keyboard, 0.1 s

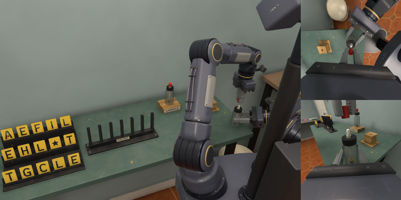R 422 845 1055, -95 21 24, 24 0 97, 42. L 419 739 1053, 0 100 0, 25 0 -97, 15. Base. Camera 894, 0 58 82, 100 -1 0

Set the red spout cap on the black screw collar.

R> x5 L> d1 f3 x15
